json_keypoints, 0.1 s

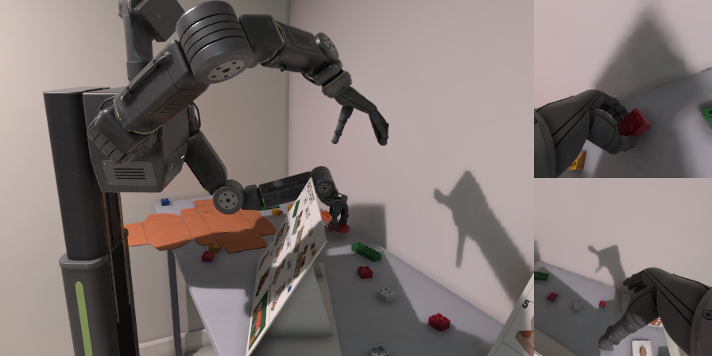R 558 -111 408, 0 0 -100, 100 0 0, 81, tips 13 -10 103, 18 89 104, 3 90 105, -11 90 102, -24 88 86. L 586 291 42, 0 0 -100, -61 -79 0, 27, tips 13 -19 104, 20 -58 106, 5 -58 105, -8 -34 52, -17 -33 47. Base. Camera 389 -998 570, -3 96 -27, 100 3 0
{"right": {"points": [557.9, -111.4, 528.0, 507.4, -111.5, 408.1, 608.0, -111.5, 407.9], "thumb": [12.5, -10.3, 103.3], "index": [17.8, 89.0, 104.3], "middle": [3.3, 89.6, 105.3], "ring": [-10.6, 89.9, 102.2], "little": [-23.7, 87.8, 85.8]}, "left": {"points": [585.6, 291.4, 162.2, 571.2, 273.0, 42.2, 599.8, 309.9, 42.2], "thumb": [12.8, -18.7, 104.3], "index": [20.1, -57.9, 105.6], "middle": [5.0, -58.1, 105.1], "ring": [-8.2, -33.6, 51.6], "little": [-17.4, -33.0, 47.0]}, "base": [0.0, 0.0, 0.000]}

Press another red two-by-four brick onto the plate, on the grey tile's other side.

{"right": {"points": [557.6, -110.8, 528.1, 507.1, -111.2, 408.2, 607.7, -111.2, 408.1]}, "left": {"points": [551.0, 334.2, 182.0, 540.1, 322.3, 62.0, 561.5, 345.9, 62.0], "thumb": [14.3, -34.5, 100.1], "index": [19.1, -49.7, 103.7], "middle": [4.6, -50.3, 102.9], "ring": [-8.2, -33.5, 49.9], "little": [-17.5, -33.0, 45.4]}, "base": [0.0, -0.2, 0.000]}
